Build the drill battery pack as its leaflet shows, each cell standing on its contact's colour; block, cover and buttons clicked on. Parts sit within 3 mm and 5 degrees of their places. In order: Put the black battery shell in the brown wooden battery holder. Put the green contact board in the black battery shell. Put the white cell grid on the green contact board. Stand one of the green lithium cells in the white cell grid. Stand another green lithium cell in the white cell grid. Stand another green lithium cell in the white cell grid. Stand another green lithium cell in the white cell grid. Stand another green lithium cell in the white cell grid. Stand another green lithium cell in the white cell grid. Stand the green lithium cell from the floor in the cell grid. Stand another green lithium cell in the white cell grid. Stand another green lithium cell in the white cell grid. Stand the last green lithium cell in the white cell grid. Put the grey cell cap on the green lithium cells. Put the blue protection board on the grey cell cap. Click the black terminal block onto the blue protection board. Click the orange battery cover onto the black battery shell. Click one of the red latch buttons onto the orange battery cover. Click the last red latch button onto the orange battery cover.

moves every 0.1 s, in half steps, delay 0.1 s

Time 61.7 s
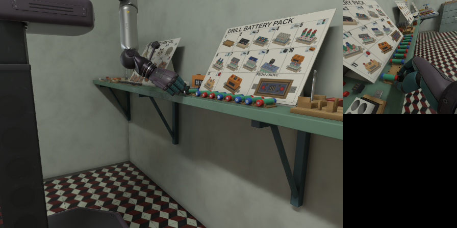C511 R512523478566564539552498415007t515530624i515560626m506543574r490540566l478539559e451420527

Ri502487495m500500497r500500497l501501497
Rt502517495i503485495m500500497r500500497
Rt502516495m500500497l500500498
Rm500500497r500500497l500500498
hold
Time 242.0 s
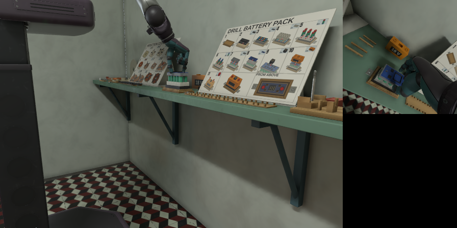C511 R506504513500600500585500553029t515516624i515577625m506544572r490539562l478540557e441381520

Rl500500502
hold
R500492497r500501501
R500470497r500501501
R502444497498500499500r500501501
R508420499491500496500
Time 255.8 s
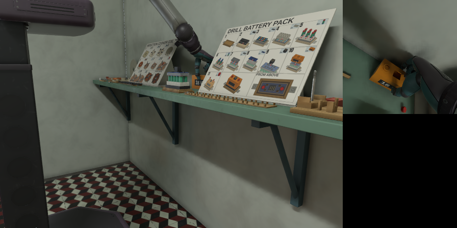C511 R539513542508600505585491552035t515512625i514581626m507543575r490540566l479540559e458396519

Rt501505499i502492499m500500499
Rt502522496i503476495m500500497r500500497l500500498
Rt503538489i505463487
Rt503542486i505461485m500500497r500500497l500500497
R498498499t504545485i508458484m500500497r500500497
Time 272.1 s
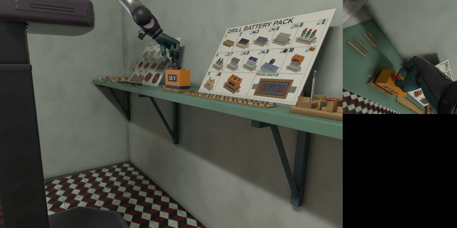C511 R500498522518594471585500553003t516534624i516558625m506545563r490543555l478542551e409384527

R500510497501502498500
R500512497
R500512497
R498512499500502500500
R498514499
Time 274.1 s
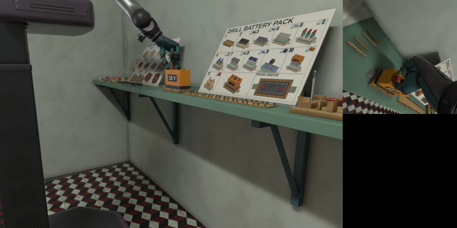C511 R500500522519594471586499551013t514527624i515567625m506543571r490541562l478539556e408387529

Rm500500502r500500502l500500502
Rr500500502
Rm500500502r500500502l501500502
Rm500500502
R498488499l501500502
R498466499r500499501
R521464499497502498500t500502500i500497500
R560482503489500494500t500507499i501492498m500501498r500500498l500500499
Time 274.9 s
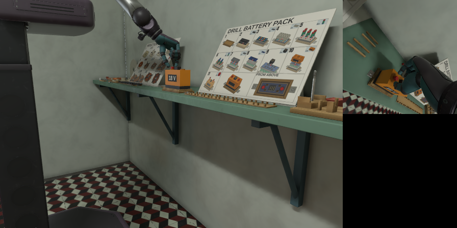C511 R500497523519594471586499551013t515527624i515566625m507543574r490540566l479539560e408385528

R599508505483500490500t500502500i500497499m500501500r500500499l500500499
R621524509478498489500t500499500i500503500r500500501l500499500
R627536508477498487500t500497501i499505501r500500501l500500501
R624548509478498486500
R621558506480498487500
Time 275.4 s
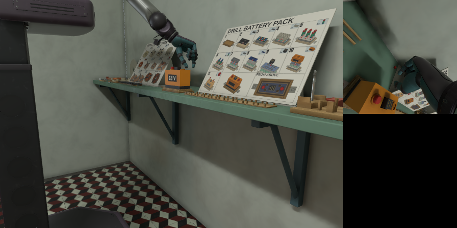C511 R523500524525587459585500552011t515528624i515565625m507544574r490540566l479539560e422390530

R615568507480498487500
R606570505481498488500
R591566506483498490500
R568550504489498492500
R536528502
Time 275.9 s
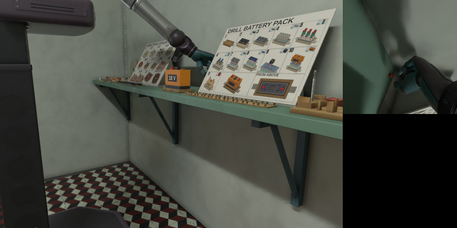C511 R546514525532578446585501553012t515528625i515565625m507544574r490540566l479539560e439412532

hold
hold
hold
R500500497
R501502496
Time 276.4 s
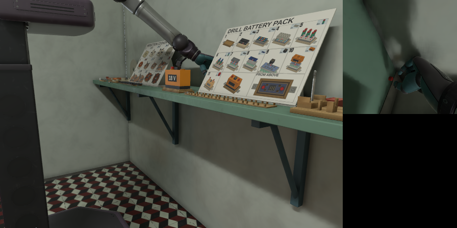C511 R549516526534577446585500553012t515528625i515565625m507544574r490540566l479539560e442417532

R506514489
R510528483
R515538476
R515538476
R510526483
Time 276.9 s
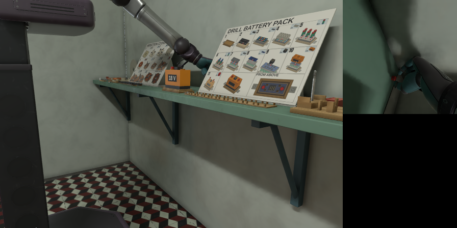C511 R551521523534577446585500553012t515528625i515565625m507544574r490540566l479539560e444421532

hold
R500502497
Rt500506500i500496500
hold
Rt500506500i501496500
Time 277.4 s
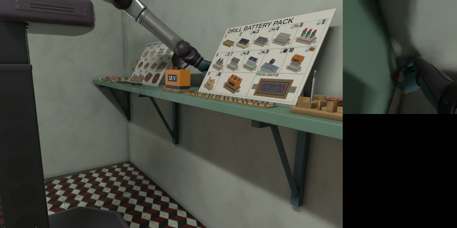C511 R552524522534577446585500553008t515531625i515564625m507544574r490540566l479539560e445425531

Rt500505500i501496500
Rt500502500i501496500
Rt500506498i500495498l500500499
Rt501512496i501489496m500500497r500500497l500500497
Rt502518493i503484494l501500497
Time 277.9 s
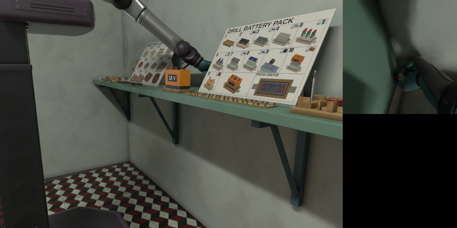C511 R552524522534577446585500553003t515534625i516561625m507544574r490540566l478539559e445425531

Rm500500497r500500497
Rm500500497r500500497l501501498
Ri502484494m500500497l501501498
Rt502515495m500500497r500500497l500500498
Rm500500497r500500497l500500498
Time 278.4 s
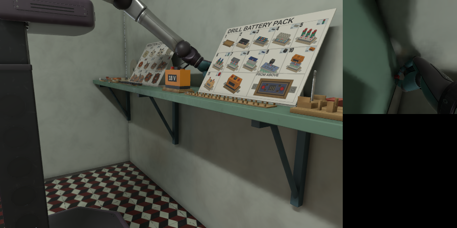C511 R552524522534577446585500553001t515536624i517561625m507544569r490540561l479540555e445425531

hold
Ri501484494m500500497r500501497l500501498
R500482497
R500452497t503516494m500500497l500501498
R483428490
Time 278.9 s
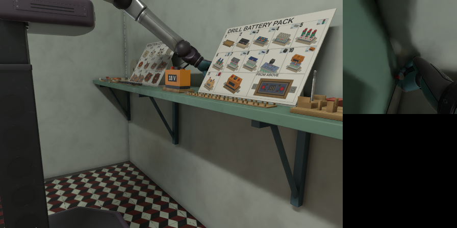C511 R552522522534577446585500553001t515536624i516560625m507544565r490541557l479541552e445425531

R454424475m500501498r499501499l500501499
R423426462
R407428454
R399426451r500502499
R399426448
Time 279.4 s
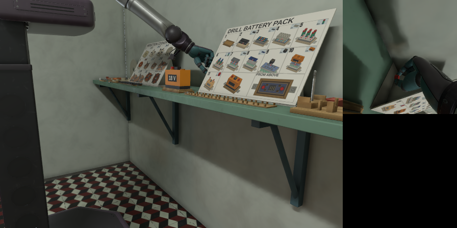C511 R540506516534577446585500553002t515536624i516560625m507545562r490542556l478542551e433412534

R395432450498500499500
R388446453
R393470462499498502500e390488497
R411500472499498502500e408516498
R439518484e437528500
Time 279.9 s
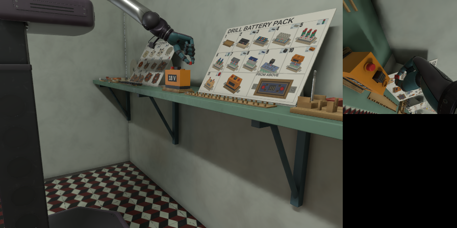C511 R517495507535577446584499554002t515536624i516560625m507545562r490543556l478542551e409403535

R467518490e467520500
Re490506500
hold
hold
hold
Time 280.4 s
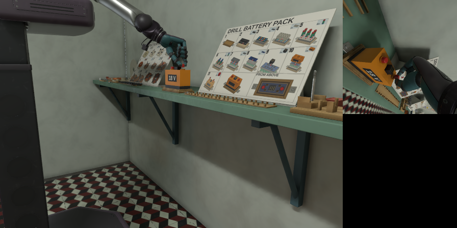C511 R511498506535577446584500555002t515536624i516560625m507545562r490543556l478542551e401407535

hold
R500502497501500498500
R501504496502500497500
R501506496502500494500
R501506496503500492500
R500510497
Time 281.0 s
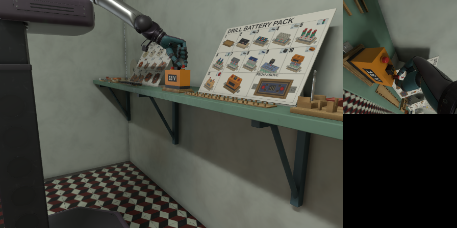C511 R511499505537576447584498554002t515536624i516560625m507545562r490543556l478542551e399409535

R500512497501502498500
R500512497500504500500
R498514499500506500500t504516495
R498516499
R500518500502504501500
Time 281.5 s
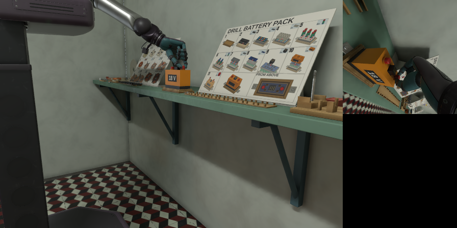C511 R511500506537576446585496552002t515536624i516560625m507545562r490543556l478542551e398413535

R501514498
Rt506516494
hold
R500512497499500502500
hold
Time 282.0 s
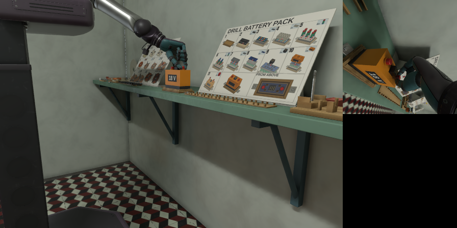C511 R511501506536576446586495551001t513536624i516559624m507545562r490543556l478542551e398414536

hold
Rt508516494i502486495
hold
R500508497
R500500497
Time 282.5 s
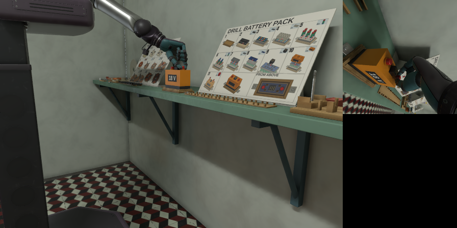C511 R511501506536576446586495551000t514537623i516559624m507545562r490543556l478542551e398414536

R500498497t504507498i501493498
Rt499499500i500499500
Rt499497500i500502500
Rt500495500i500504500
Rt501492500i500506500m500500502r500499502l500499501
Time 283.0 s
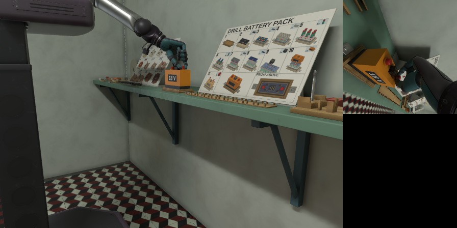C511 R511501506536576446586496551003t513535623i516561625m507545562r490543556l478542551e399412535

Rt501491501i499507500m500497504r500496503l500500503
Rt501492501i499503500m500499506r500499505l500499503
R500498497t502494501m499500506r500499504l501498506
Rt502496501m500500503r500501505
Rm500500502r500499505l500500503
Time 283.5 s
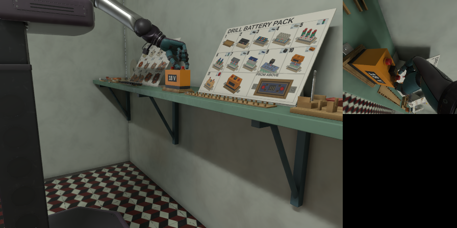C511 R511501506536576446586496551015t514526624i515568625m506544569r490541561l478540556e399412535

Rt502498501m500500502l500500502
Rr500500502
Rm500500502r500500501
Rt502499500m500500502
R500498497t503499500m500500502
R500490497m500500502
R500478497m500500502
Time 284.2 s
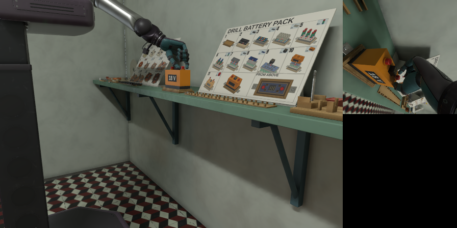C511 R511500506536576445586496551015t515525624i515567625m507543572r490540566l478539559e399412535

R500470497t501500500
R500468497503500500500t499501500
R504476498511500506500t498502500
R507484498519500512500
R511492498525500517500
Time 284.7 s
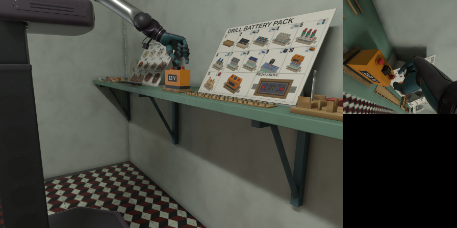C511 R511495506534578448586496551015t516526624i515567625m507543574r490540566l478539559e399406534

R512496497528500519500
R512496497530500520500
R510496497530500520500
R511496498530498520500
R511498498530498520500
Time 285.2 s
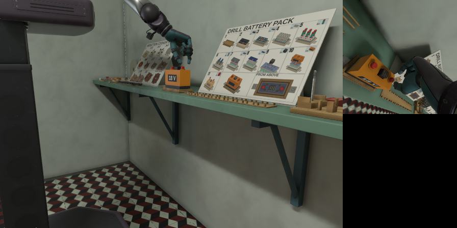C511 R513495506522591466586498550014t515526624i515567625m507543574r490540566l478539559e415391531

R512498497530500520500e585444457
R511498498530500520500e583450453
R511498498530500520500
R511496498530500517500
R512500497528500516500
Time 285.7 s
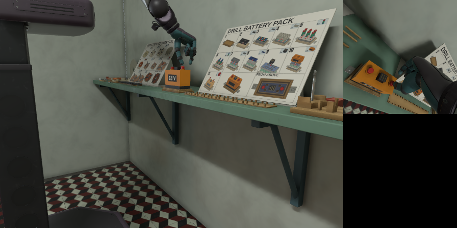C511 R515495508508599487586499551014t515526624i515567625m507543574r490540566l478539559e434379521

R510504497524500515500
R505504496516498512500
hold
R500500497
hold
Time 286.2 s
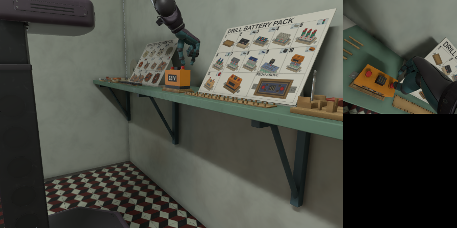C511 R517496508500600500586500551014t515526624i515567625m507543574r490540566l478539559e446375513

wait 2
R500502497
R500506497
R500510497
R500512497
R500512497
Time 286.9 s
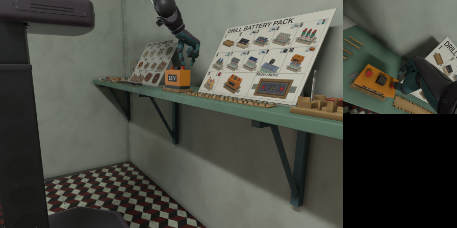C511 R517497508500600500586500551014t515526624i515567625m507543574r490540566l478539559e446375514

hold
hold
R500500497
hold
hold
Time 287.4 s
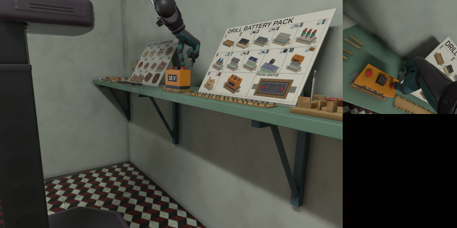C511 R517497508499600500586501551014t515526624i515567625m507543574r490540566l478539559e447375513

R500500497
hold
hold
R500480497t500493500i500507501
R496456495t500492500
R478432483t500494500
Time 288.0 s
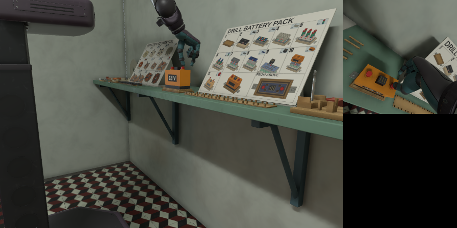C511 R517497508499600500586501551016t515525625i515569625m507543574r490540566l478539559e447375513

R457420470i500502500e453420447
R447420465e445420440
R450430467t500501500e449428441
R467456477e467454457
Re485478476
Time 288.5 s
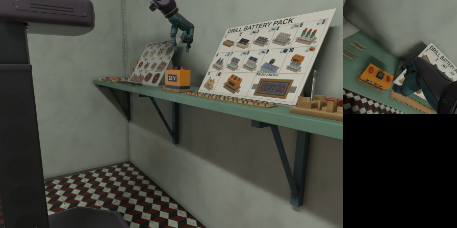C511 R509481503500600500586500551025t515519625i515574626m507543574r490540566l478539559e437359502

hold
hold
hold
hold
hold
